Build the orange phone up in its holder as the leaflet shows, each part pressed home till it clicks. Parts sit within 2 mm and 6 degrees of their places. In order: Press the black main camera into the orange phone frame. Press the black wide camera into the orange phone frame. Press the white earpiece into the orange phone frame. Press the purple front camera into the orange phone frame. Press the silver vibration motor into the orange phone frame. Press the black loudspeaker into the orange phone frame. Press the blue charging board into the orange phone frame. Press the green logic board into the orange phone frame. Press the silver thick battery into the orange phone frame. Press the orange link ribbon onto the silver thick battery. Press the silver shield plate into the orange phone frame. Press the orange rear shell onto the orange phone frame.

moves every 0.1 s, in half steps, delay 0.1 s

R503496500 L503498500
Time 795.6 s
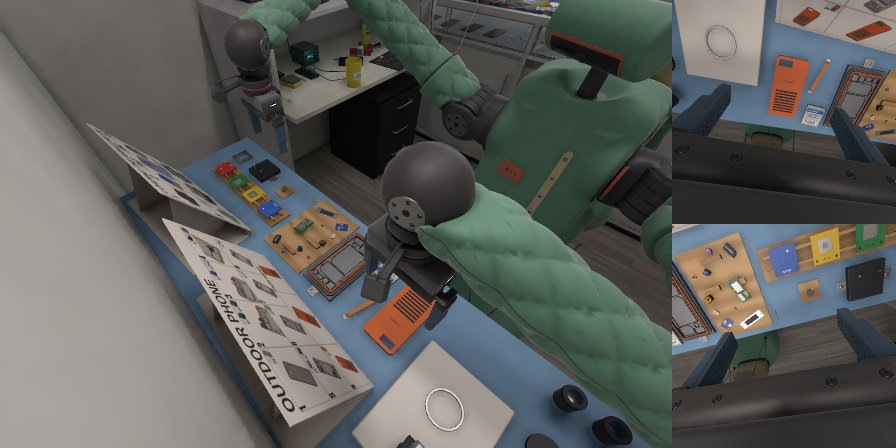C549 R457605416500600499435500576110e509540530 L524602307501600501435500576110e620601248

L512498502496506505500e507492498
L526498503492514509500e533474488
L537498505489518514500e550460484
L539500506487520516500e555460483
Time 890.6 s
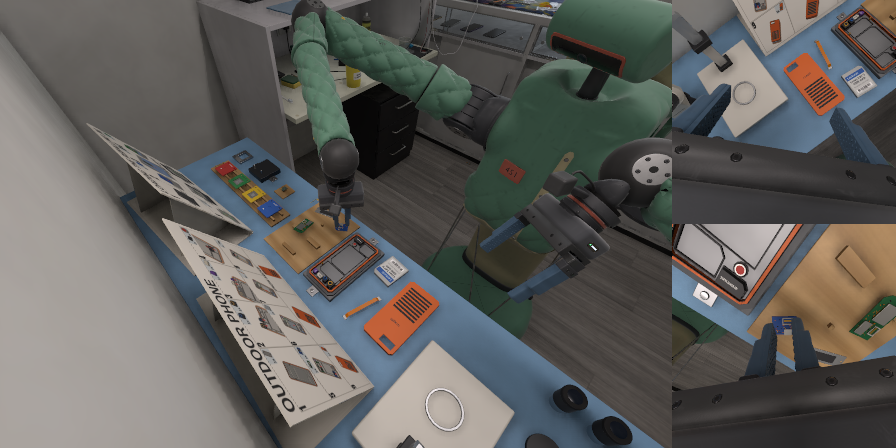C549 R499656390501600499400501494018e483565509 L565604316436574481505529596110e679593236

R500516503500524500500
R502508501499514502500
R502502501
hold
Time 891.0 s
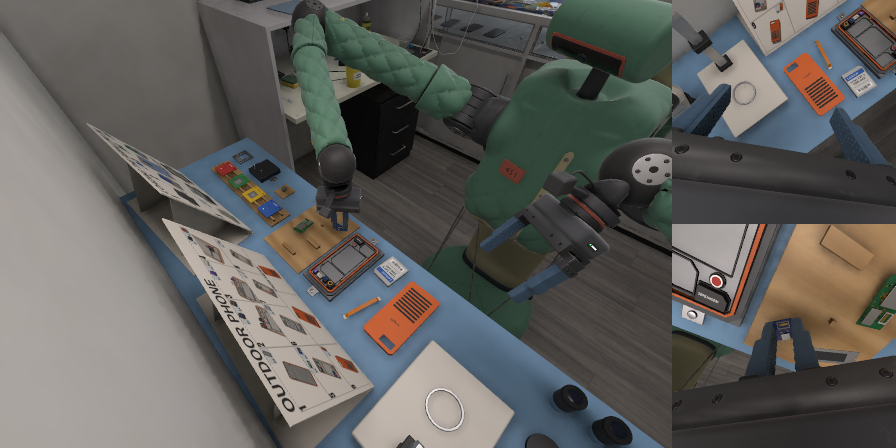C549 R498660391500600499401501512018e483565509 L564604316436574481505529596110e679593236

hold
R503498500
R504500501
R503502503503500500500
R502504501
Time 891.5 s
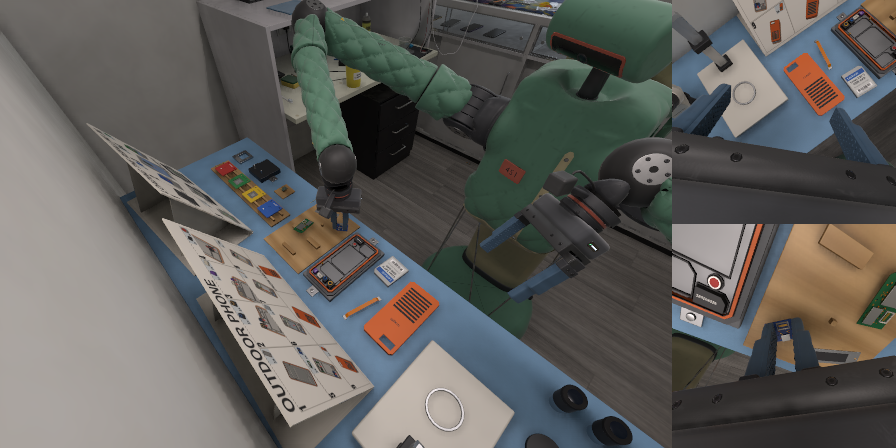C549 R498661391500600499401500513018e483565509 L565604316436574481505529596110e679593236

R503504500
R503504500
R503502500
hold
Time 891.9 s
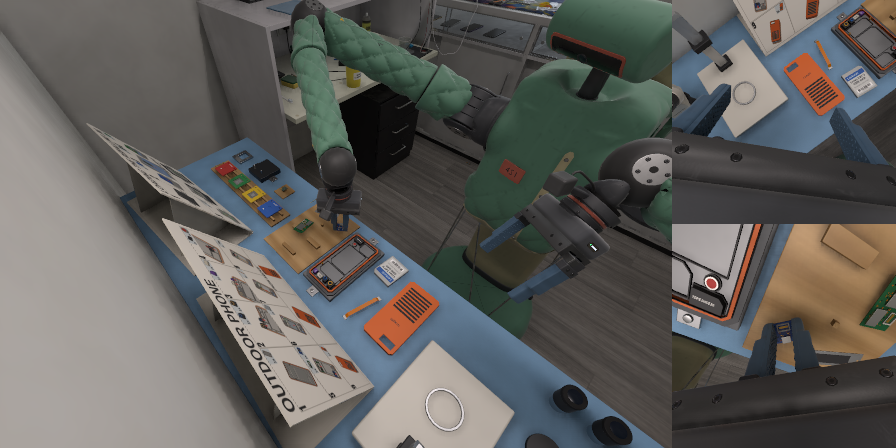C549 R498662391500600500401500513018e482565508 L564604316436574481505529596110e679593236

hold
R502498501500500500497
hold
hold
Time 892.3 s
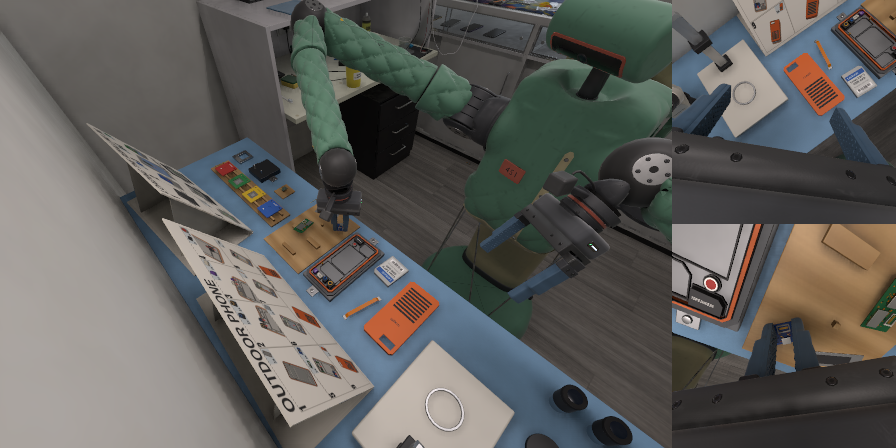C549 R498662391500600500401500513018e482565508 L565604316436574481505529596110e679593236

hold
R503498500500500500497
hold
hold
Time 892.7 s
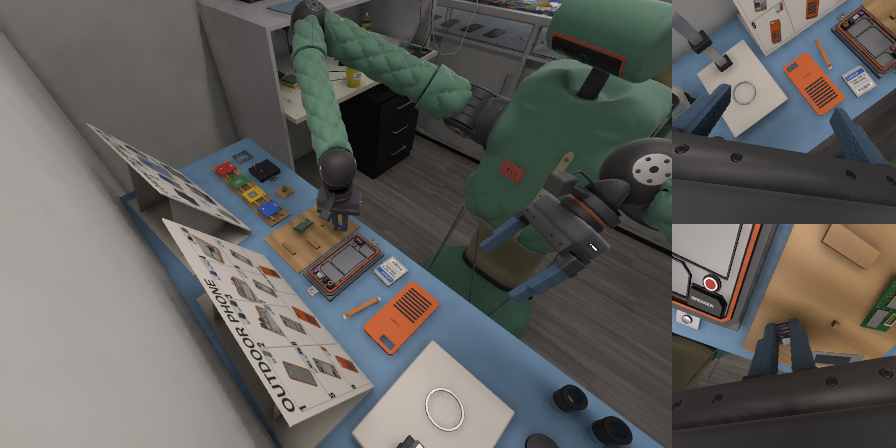C549 R498662391500600500401500513013e482565508 L565604316436574481505529596110e679593236

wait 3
R503494503
R503490503
R503482500500502500500e497502495
R503476497500506500500
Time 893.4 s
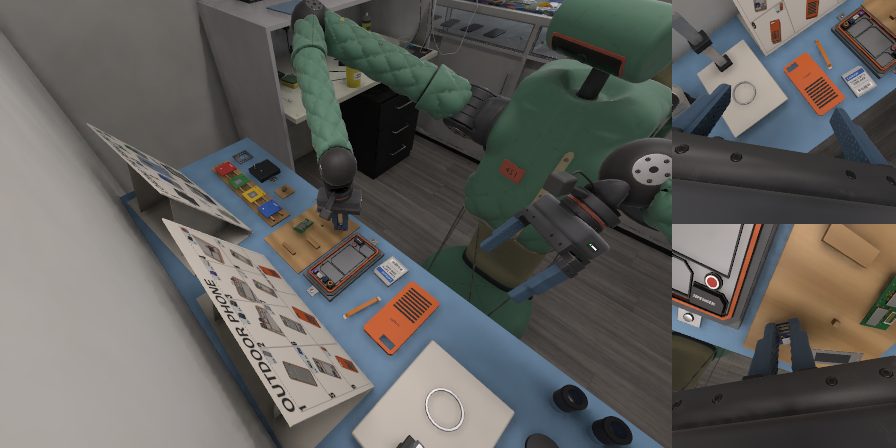C549 R499661391500600500401500513014e482565508 L565604316436574481505529596110e679593236

R504472495500514500500
R505468491499520502500
R511464483500524500500
R516466477500524500500
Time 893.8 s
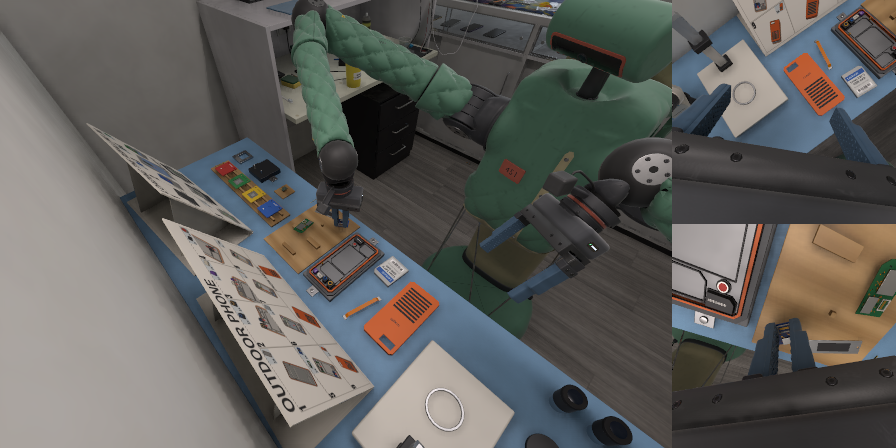C549 R499656389500600500403500524014e483563508 L564604316436574481505529596110e679593236

R521472471500526500500
R525478466500526500500
R528484463500524500500e496474445
R530490460500524500500e494478441
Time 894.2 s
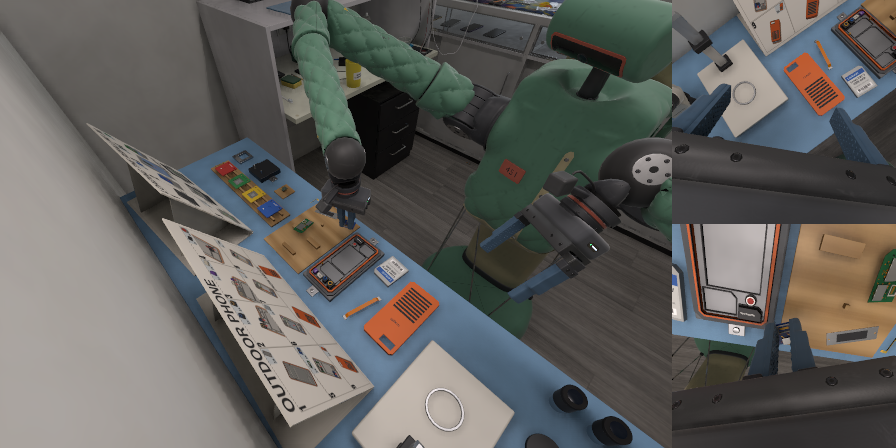C549 R504651383500600500409500541014e484556501 L565604316436574481505529596110e679593236

R529496462500524500500e494478438
R527500460499524502500e495476437
R526506462499526502500e495480437
R528510466498526499500
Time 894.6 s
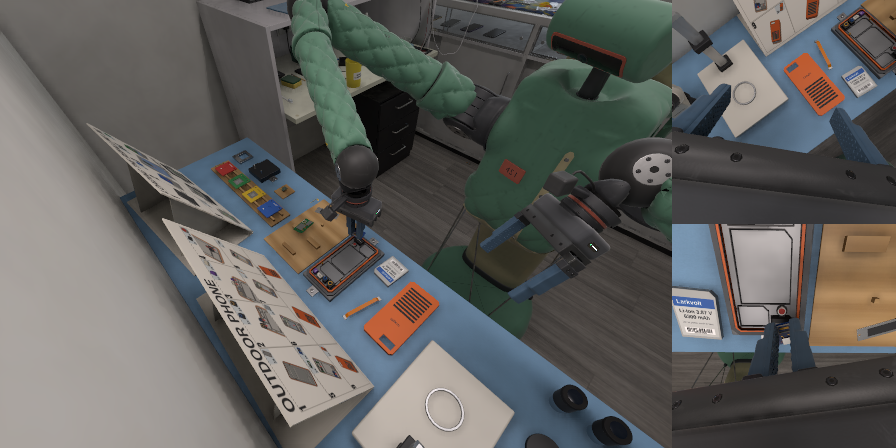C549 R510651375499600500417500556014e484551490 L565604316436574481505529596110e679593236

R525514469498526499500
R522516476500524500500
R514518486500518500500
R508516494500512500500
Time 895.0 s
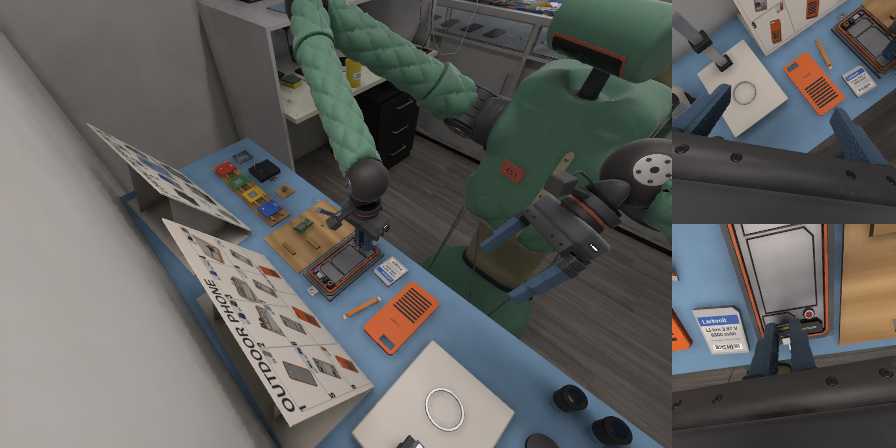C549 R514654368500600500429500570014e484547480 L565604316436574481505529596110e679593236

R503514500499508502500
R502508501
hold
hold
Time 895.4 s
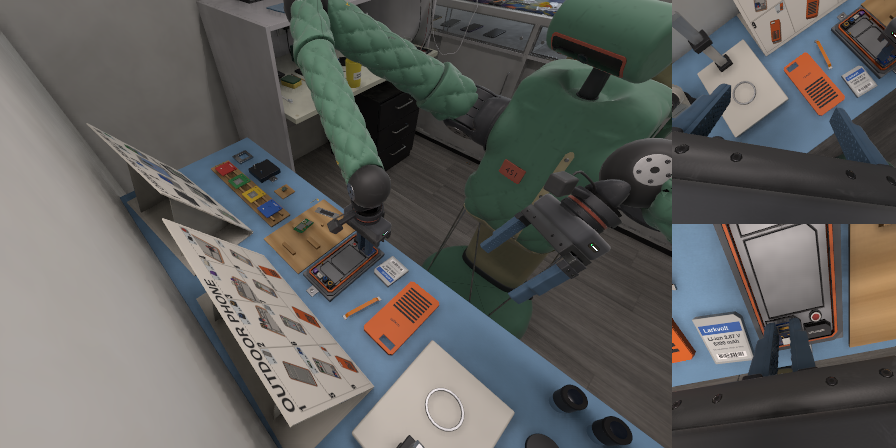C549 R515657368499600500432500574014e484546477 L565604316436574481505529596110e679593236

R500498503
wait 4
R500498503
R500500503
R502502501498498499500
R502502501
R499502502
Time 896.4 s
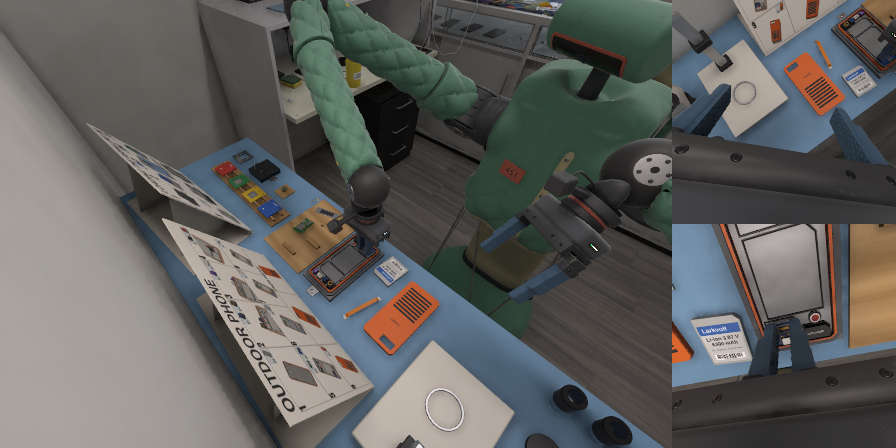C549 R515658368500600499432500573014e484547477 L565604316436574481505529596110e679593236

R499502502
hold
R500500503
hold
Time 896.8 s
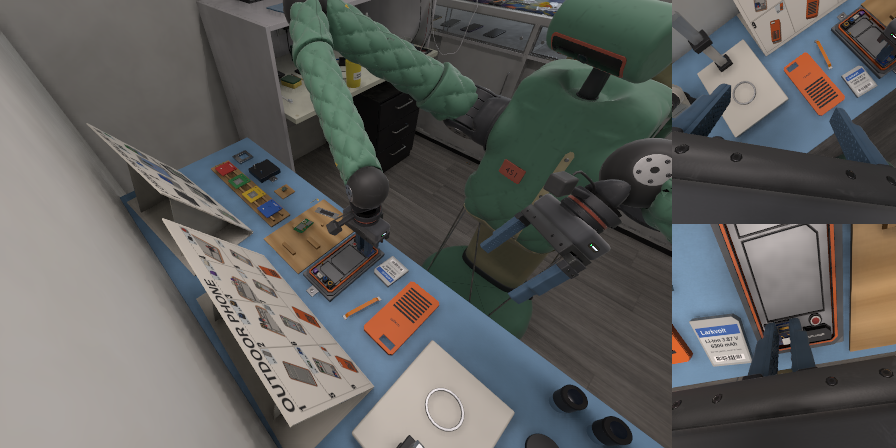C549 R515659368500600499432501573014e483548477 L565604316436574481505529596110e679593236

hold
hold
hold
hold
R502498501
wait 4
R500500503
hold
R502500501
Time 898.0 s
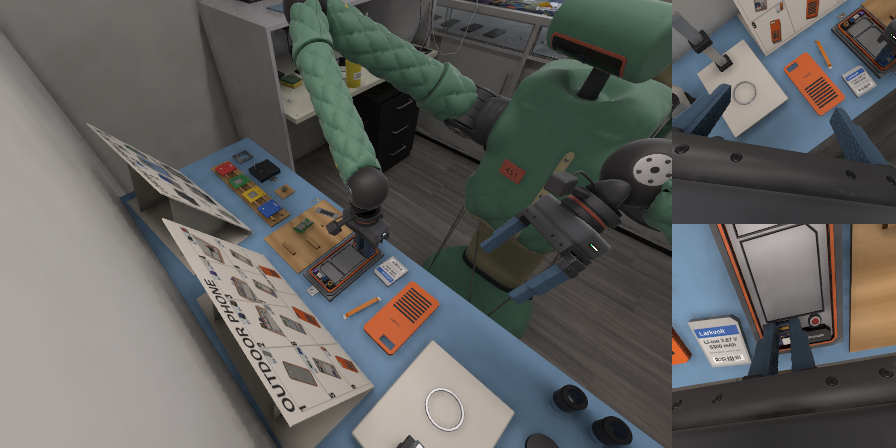C549 R514659368500600499432501573014e483548477 L565604316436574481505529596110e679593236

hold
hold
hold
R502498501500500500504
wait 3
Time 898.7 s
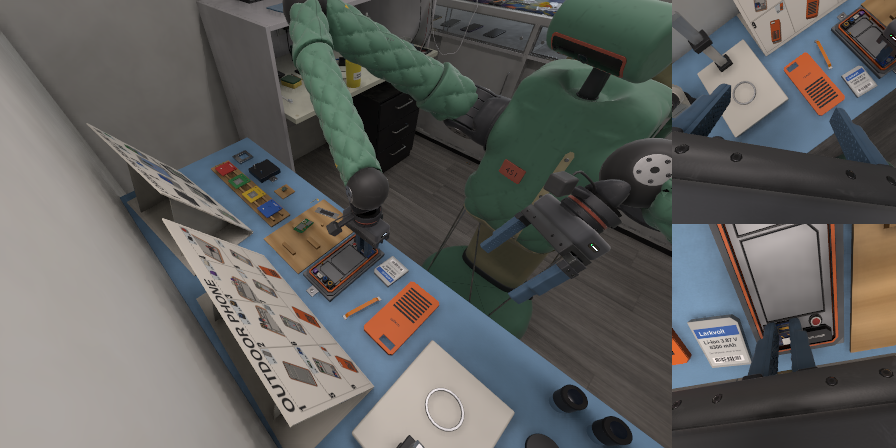C549 R515659368500600499432501573017e483548477 L565604316436574481505529596110e679593236

hold
R500496503
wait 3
R502494501
R502490501
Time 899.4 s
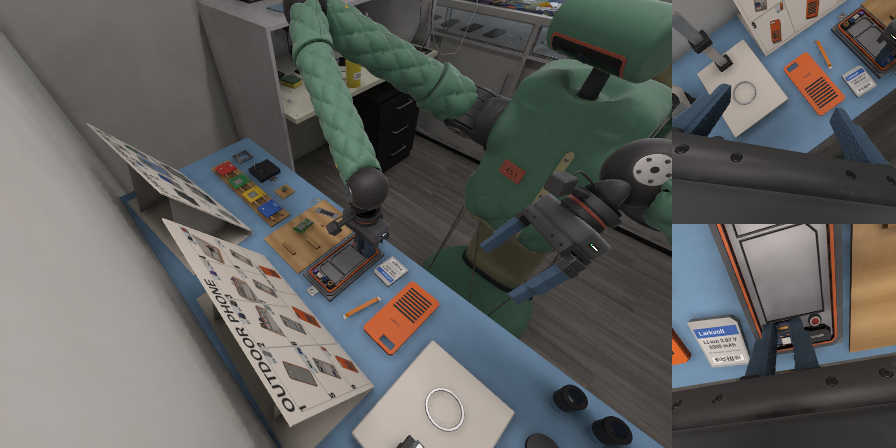C549 R515659368500600499432501573018e483548477 L565604316436574481505529596110e679593236

R500490503
R500492503
R505494504
R506494505500500500497
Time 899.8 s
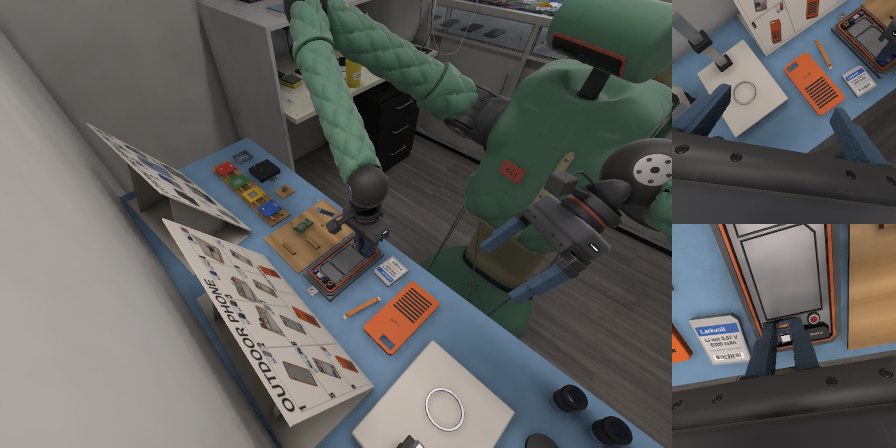C549 R514658368500600499432501573018e484547478 L565604316436574481505529596110e679593236

R508496506
R508498506e494508498
R506498505500500500497e495510493
R505498504e496508489
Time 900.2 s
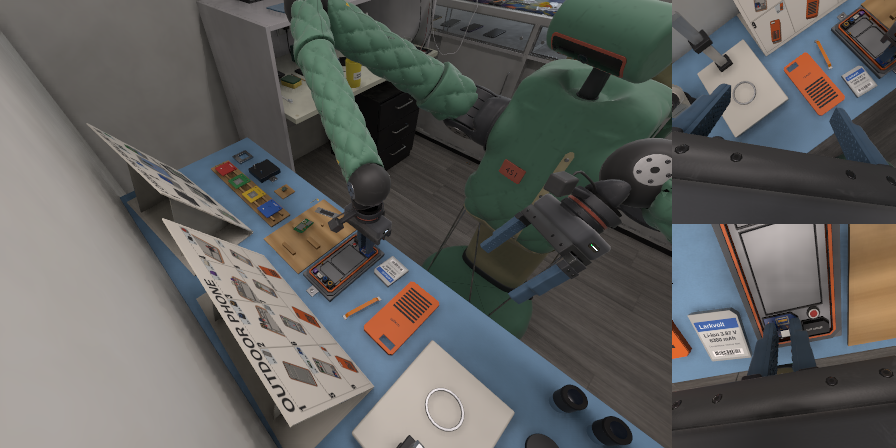C549 R516657369500600499432501573015e484547478 L565604316436574481505529596110e679593236

R503498503500500500497e496504489
Re496506489
R502498501500500500497
hold
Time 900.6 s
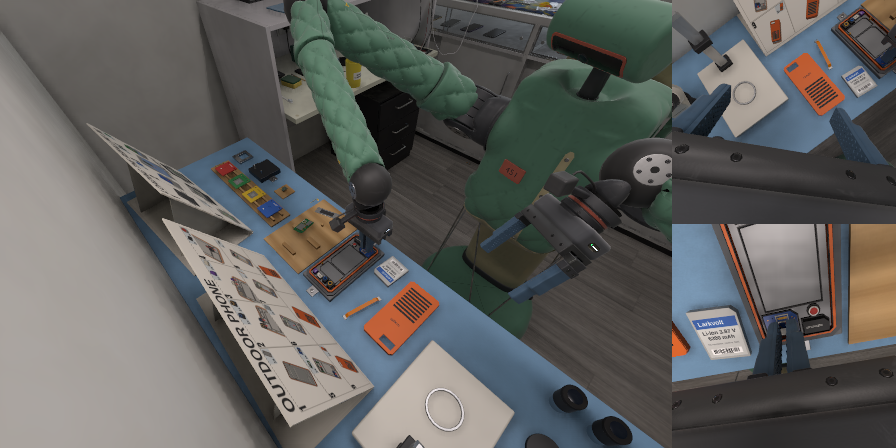C549 R516658369500600499432500573007e484547478 L565604316436574481505529596110e679593236

hold
hold
R500500503
hold
R502500501
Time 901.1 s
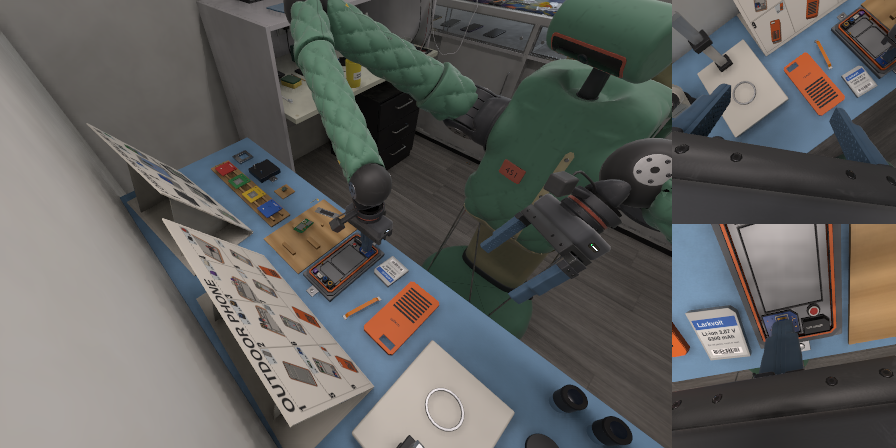C549 R516658370500600500432500573000e484548478 L565604316436574481505529596110e679593236

R502500501
R502500501
R502500501
R502500501
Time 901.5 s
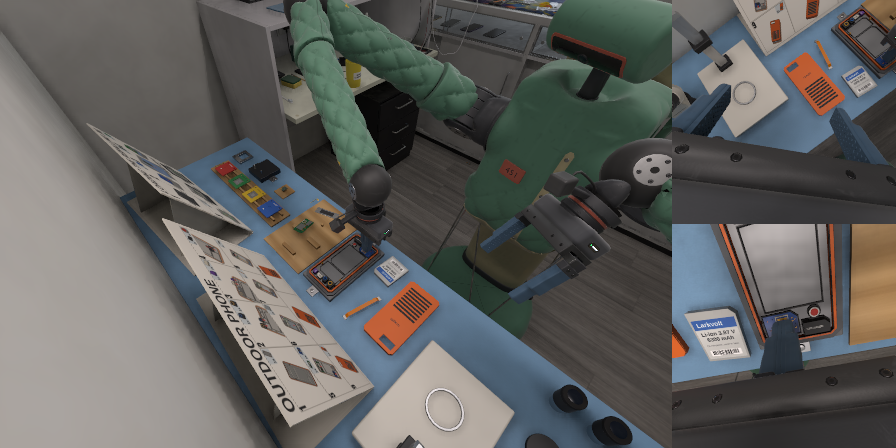C549 R516658369500600500432500573000e483548478 L565604316436574481505529596110e679593236

R502502501
hold
hold
R502500501
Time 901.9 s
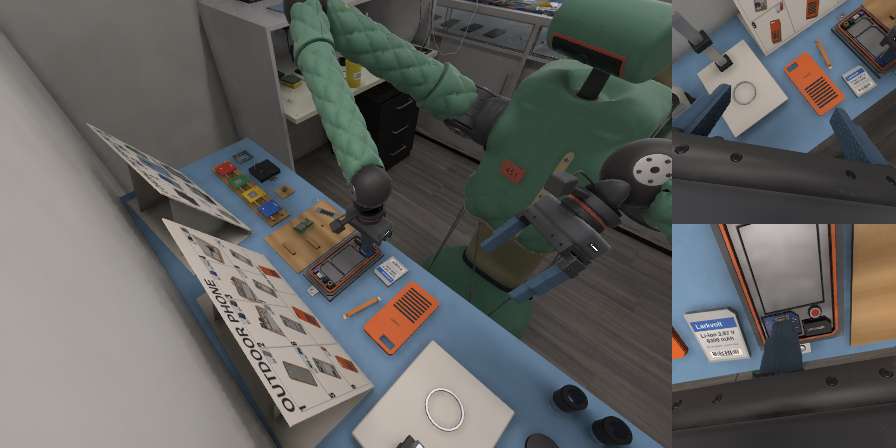C549 R516659369500600500432500573000e483548478 L565604316436574481505529596110e679593236

R502502501
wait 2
R502500501
R502496501
R500490503
R499482504
R496474505499500502500
R491470505
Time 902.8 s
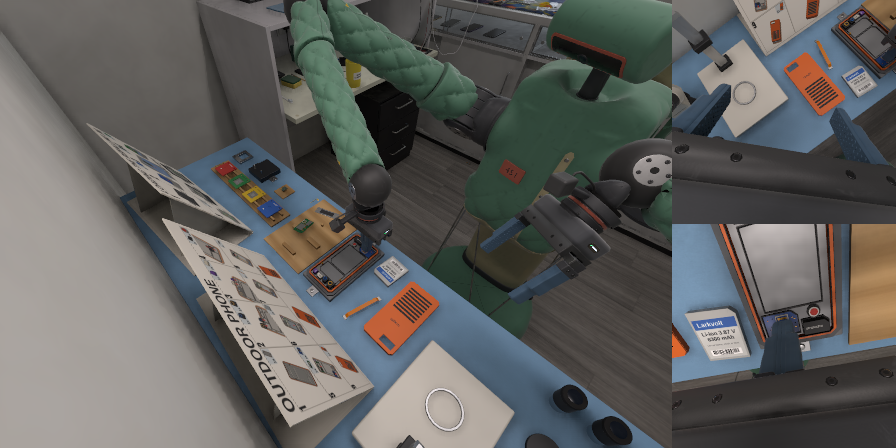C549 R516657370500600500432500573000e484547478 L565604316436574481505529596110e679593236

R481470510499498502500
R475474515499496502500
R466480519497494503500e496516533
R462486521498494506508e495520532
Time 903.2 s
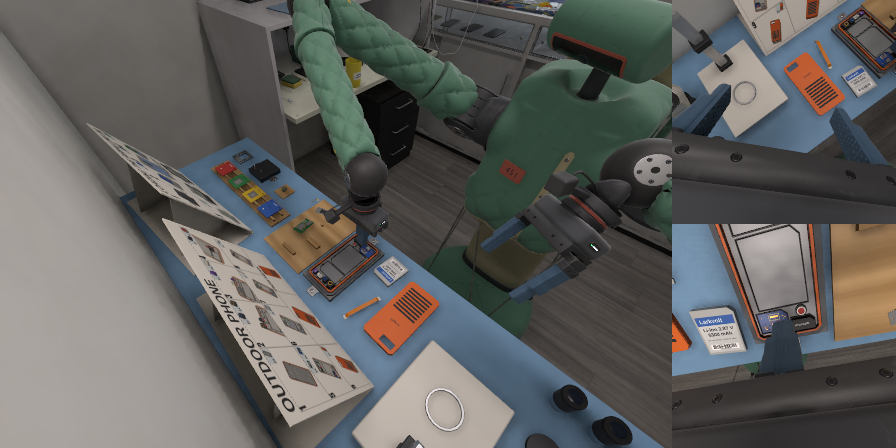C549 R513652371499600499431500572000e485546484 L565604316436574481505529596110e679593236

R459490526498494506500
R454490527497494503510
R453490526497494503500
R452492528499494504504
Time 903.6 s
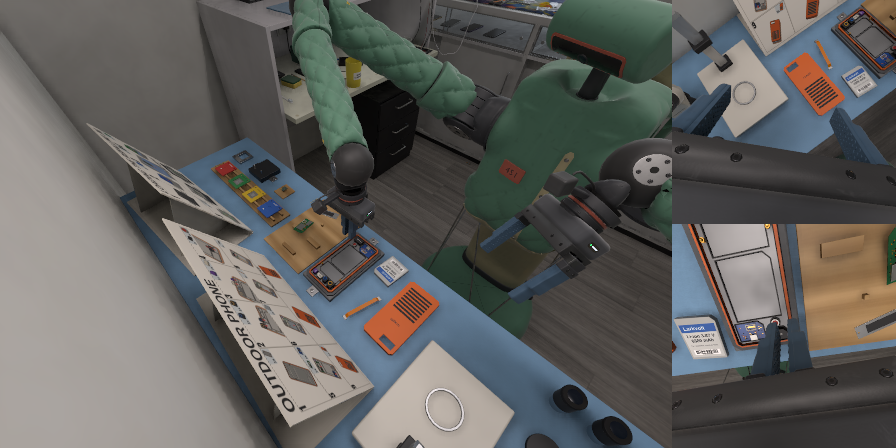C549 R504650376496600497427500569010e485550494 L565604316436574481505529596110e679593236

R450494526498494506500
R447498527496494505504
R451500525497492503500e495530532
R454500525499492504504e494530529
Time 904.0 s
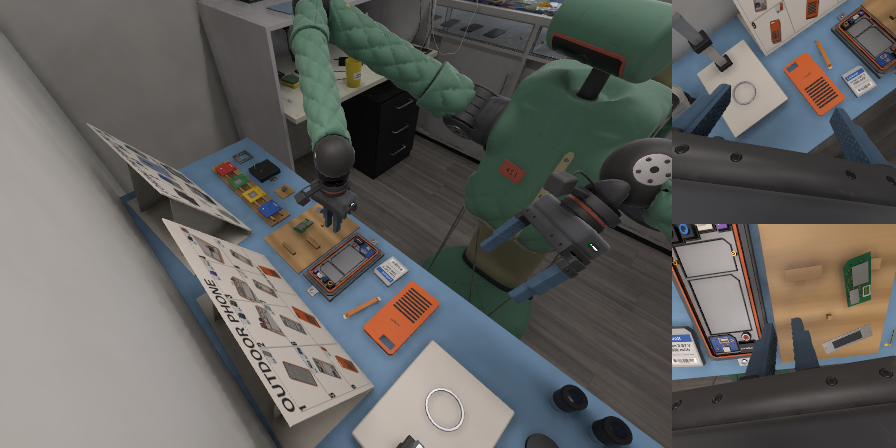C549 R493649381494600494424499565018e486554503 L565604316436574481505529596110e679593236

R454504525498494506500
R455506523496494505500
R458506523496494505500
R462506521499494504500
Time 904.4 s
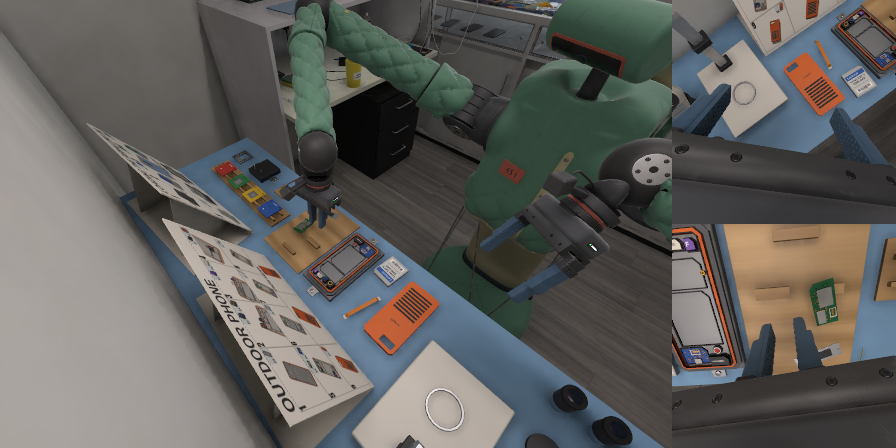C549 R483650386491599492421498561022e486561511 L564604316436574481505529596110e679593236

R465508521499494504500
R469512519496494505503
R475516515496494505500
R481516510499496504500
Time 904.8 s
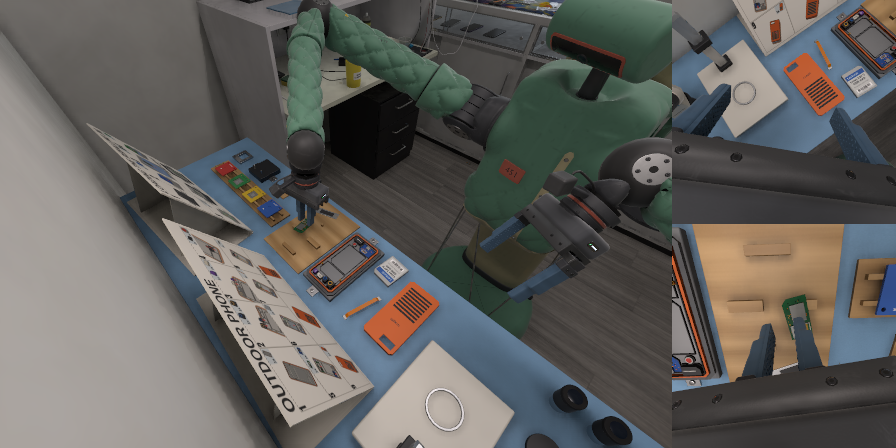C549 R475653390489599490418497558024e486565517 L564604316436574481505529596110e679593236

R489516507499496504500
R496516505
R500512503499498502500
R502506501
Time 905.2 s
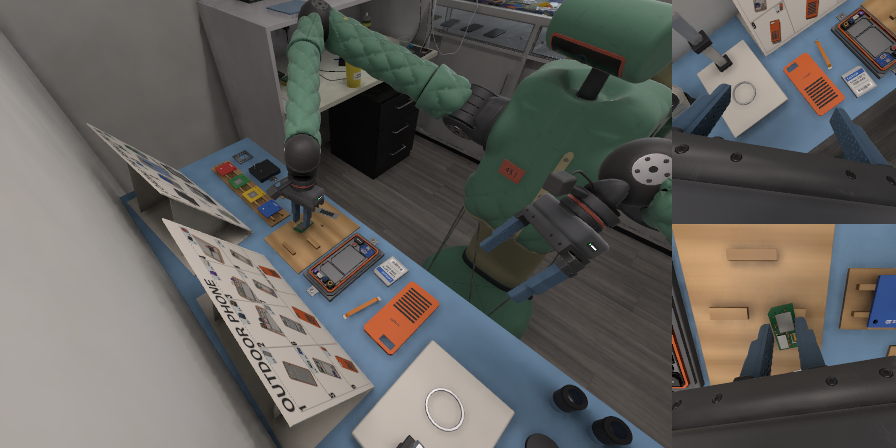C549 R471657392487598488417496555025e486568519 L564604316436574481505529596110e679593236

hold
hold
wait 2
R500498500
R500500500
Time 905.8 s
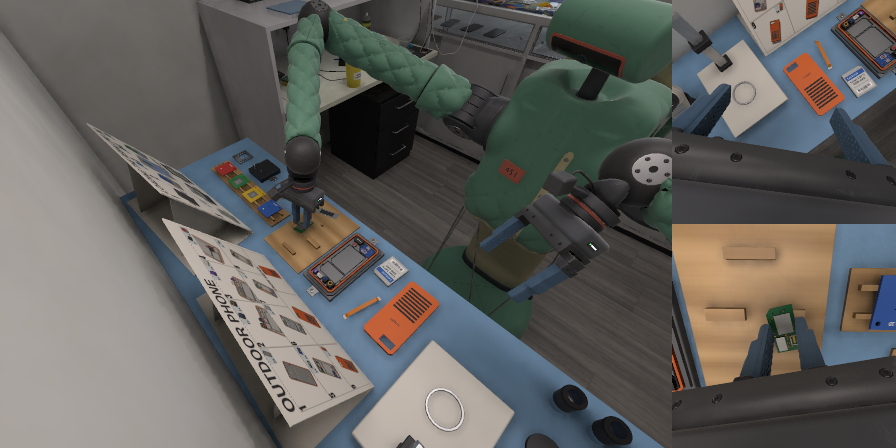C549 R471658392487598488417496555025e486568519 L564604316436574481505529596110e679593236

R501502498
R503504500
R501504498e490508490
R501502498e490510487
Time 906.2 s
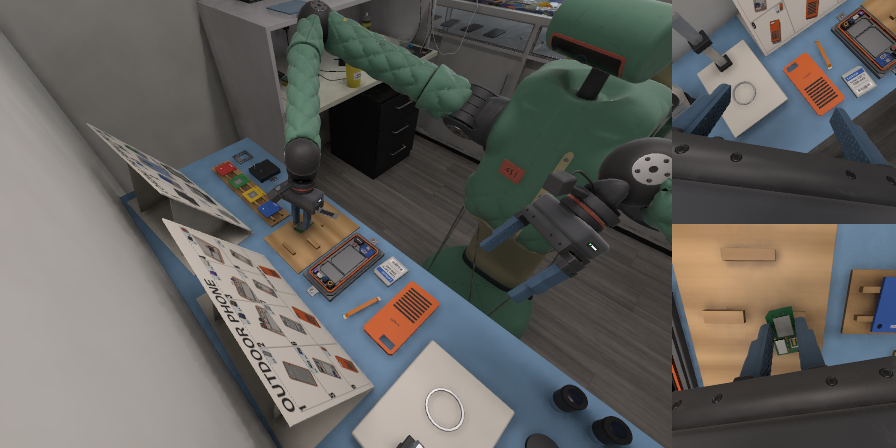C549 R471660392487598488417496555025e486568518 L564604316436574481505529596110e679593236

R501502498e493502487
hold
hold
hold
R502498501500500500497
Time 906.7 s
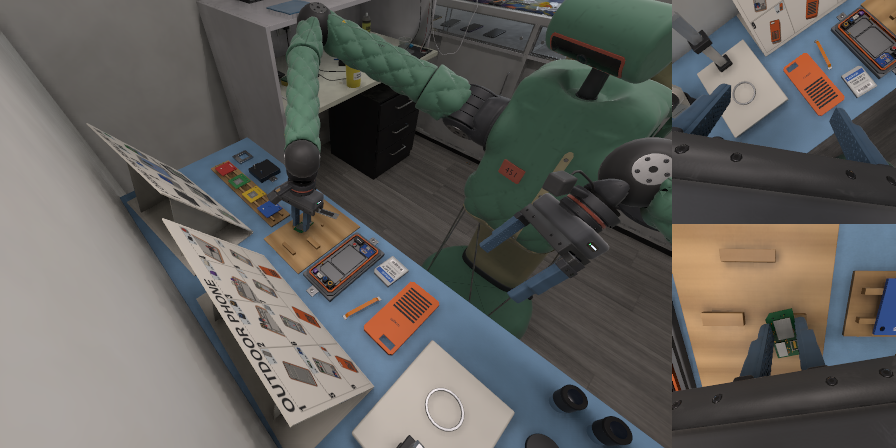C549 R471660391487598488417496555025e485570518 L564604316436574481505529596110e679593236

hold
hold
R503496500500500500497
hold
R503496500500500500497
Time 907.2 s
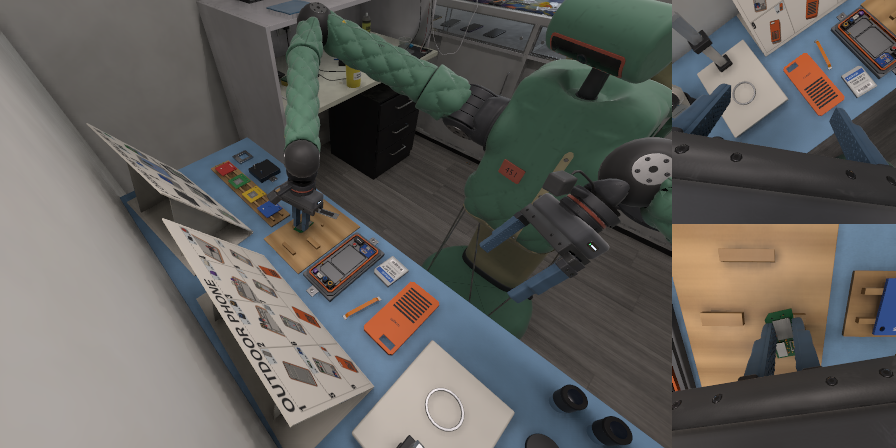C549 R471661392487598488417496555019e485570518 L564604316436574481505529596110e679593236

hold
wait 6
R502494501
R502490501
R503486500
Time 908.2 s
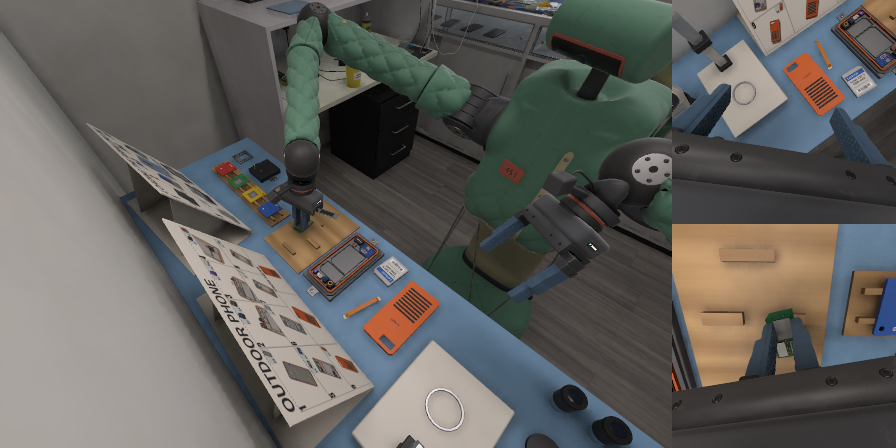C549 R471660392487598488417496555018e485570518 L564604316436574481505529596110e679593236

R503484497500504500500
R503480497500508500500
R504476495501516498500
R506474492500524497500
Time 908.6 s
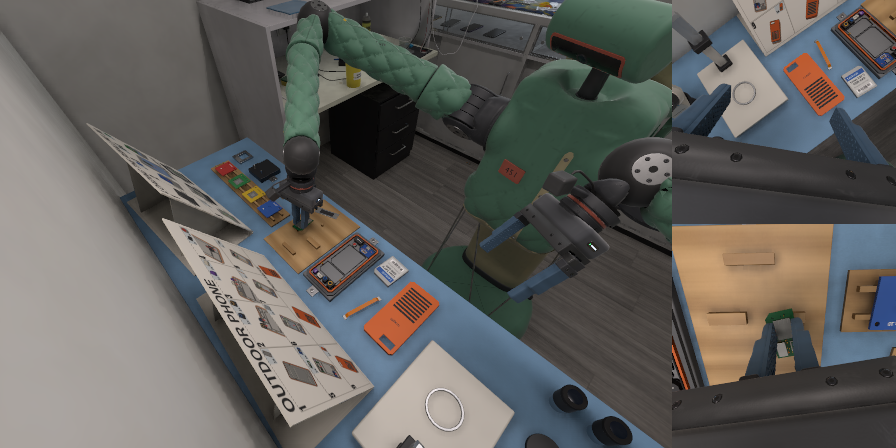C549 R471657391487598488419496559018e486568518 L564604316436574481505529596110e679593236

R509476489500532497500
R511480486500536497500
R512480482500538497500
R515482479498538496500e492480460
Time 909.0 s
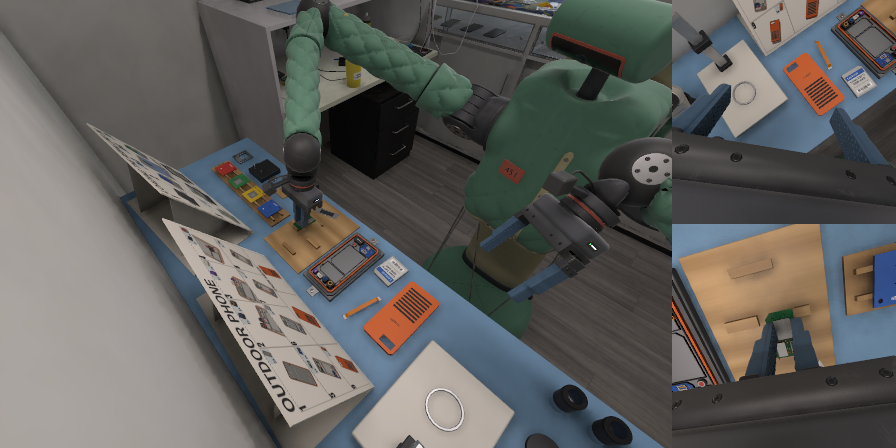C549 R473653389487599491435498576018e486563515 L564604316436574481505529596110e679593236

R517484475498538496500
R516490474498538496500
R518490471499538494500
R521488468499538494500
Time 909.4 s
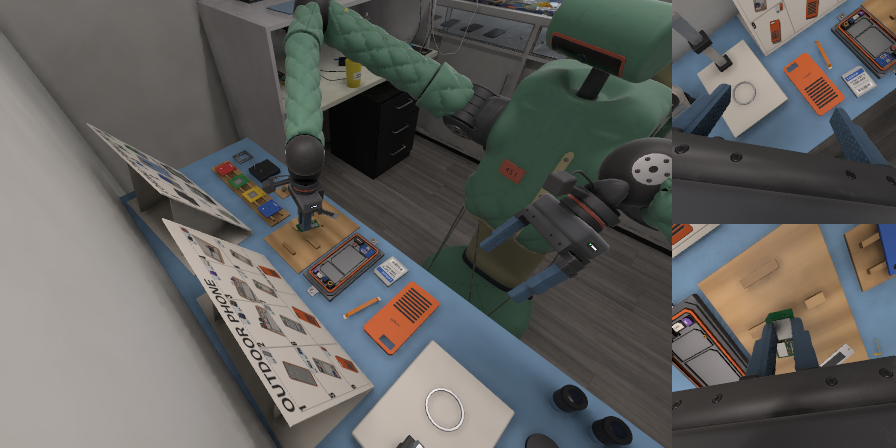C549 R476651383488599494459501591018e485558508 L564604316436574481505529596110e679593236

R521488468500538497500
R521490468500538497500
R521492468498538496500e493482445
R519494467498538496500e493486445
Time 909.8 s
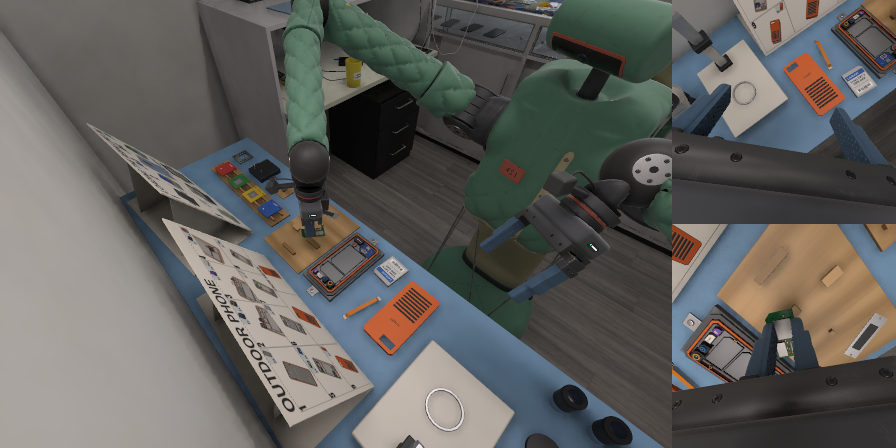C549 R480649376490599497485502599018e486552498 L565604316436574481505529596110e679593236

R517494467498538496500e496484445
R519494467498538496500e497482443
R521496468498538496500e497484443
R522500469498538496500e497486446
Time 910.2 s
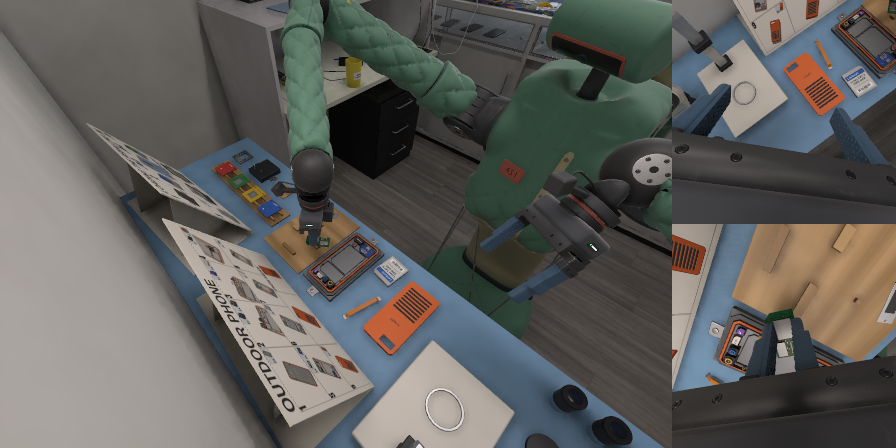C549 R484649369492600499513502599018e485547489 L565604316436574481505529596110e679593236

R521502471498538496500e499488448
R521504471499538494500e499490445
R518506471499538494500e491504451
R518508471498538496500e479526460
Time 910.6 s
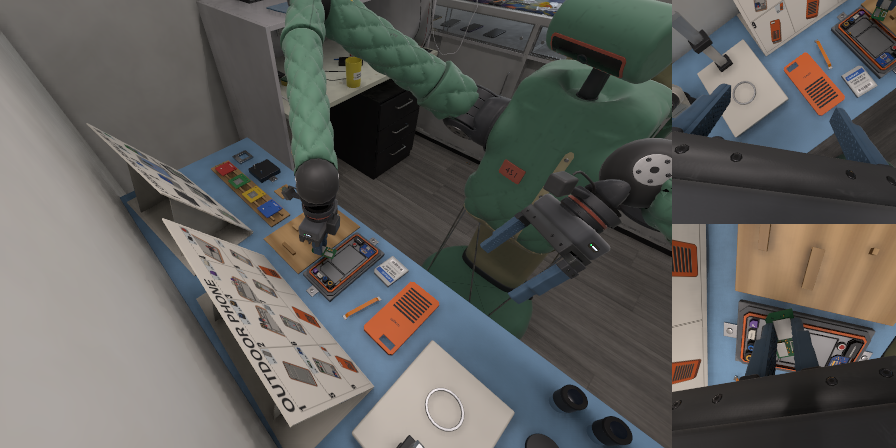C549 R488650362495600500540502592018e486544480 L565604316436574481505529596110e679593236

R517508475498538496500e479526465
R516508480498536496500e489512463
R515508481500534497500e496500461
R514510483500528497500e498502462
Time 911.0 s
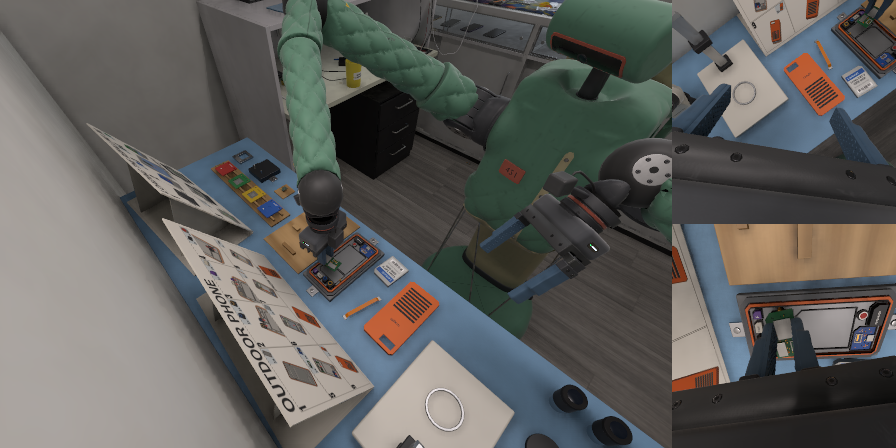C549 R491652356498600500563501578018e484546474 L564604316436574481505529596110e679593236

R510512488500520497500e495506468
R505512494498514499500
R503510497
R503510500
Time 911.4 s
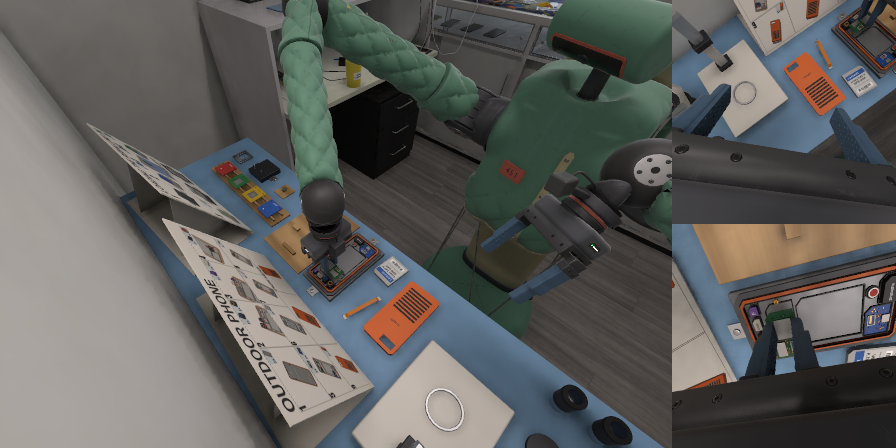C549 R493655354500600500573500568018e484545469 L565604316436574481505529596110e679593236

R502506501
R500502503
hold
R500498503
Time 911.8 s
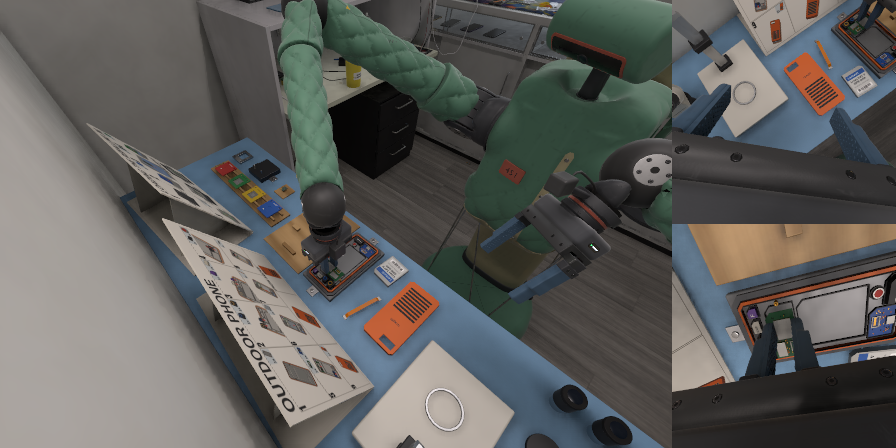C549 R493657353500600500573500568018e484546468 L565604316436574481505529596110e679593236

hold
hold
R502498501
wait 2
R500500503
R499500504
R499500504
hold
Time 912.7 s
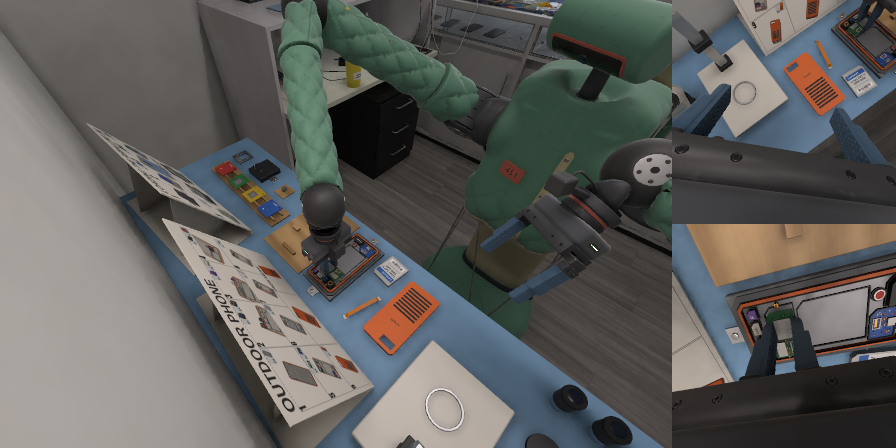C549 R493657354499600500573500568018e484546468 L565604316436574481505529596110e679593236

R500498503
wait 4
R504498501
hold
R502500501
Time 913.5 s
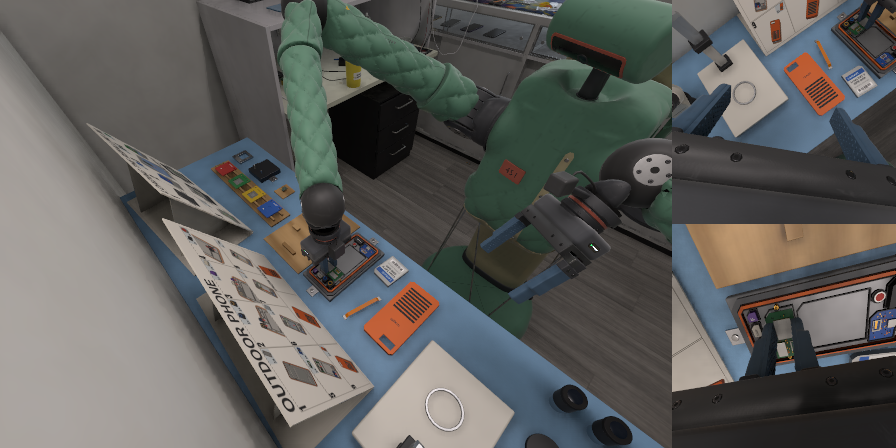C549 R493657354500600500573500568018e484546468 L565604316436574481505529596110e679593236

hold
R500500503
R502500501
R502502501
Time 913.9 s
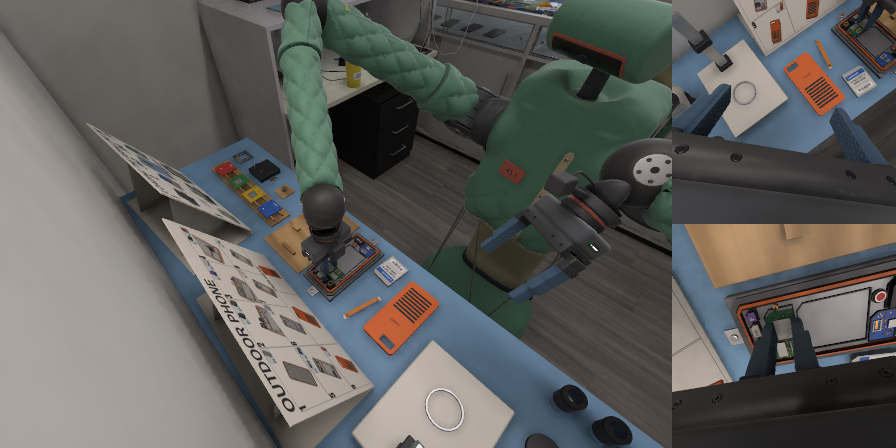C549 R493658354499600500573500568018e484546468 L565604316436574481505529596110e679593236

hold
R500500503
hold
hold
